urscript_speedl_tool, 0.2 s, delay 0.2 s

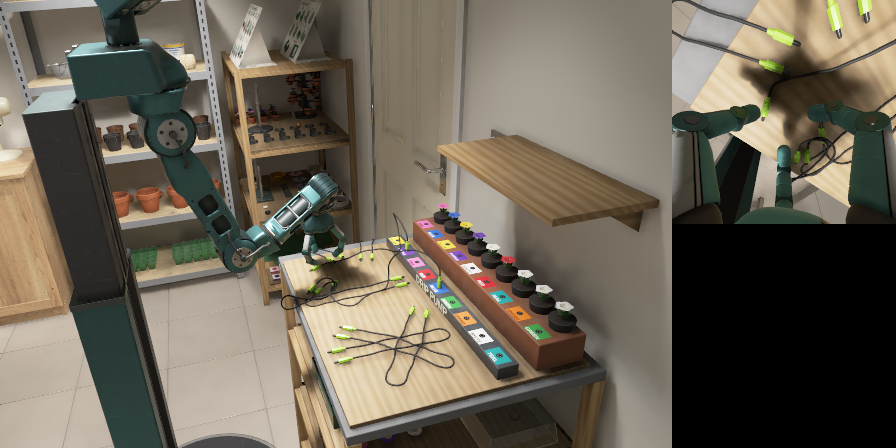R -81 739 1360, 7 100 4, 48 0 -88, 61, tips 0 -39 146, 33 19 146, -33 19 146. Base. Camera 808, -2 43 90, 100 5 0

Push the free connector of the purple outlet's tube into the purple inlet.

speedl(in_tool([-0.012, -0.027, 0.002, -0.02, 0.03, -0.13]), a=5)
rq_move(200)
set_thumb([0.000, 0.000, 0.000])
set_index([-0.025, -0.012, 0.001])
set_middle([0.027, -0.016, -0.001])
set_base([0.000, 0.000, 0.00])
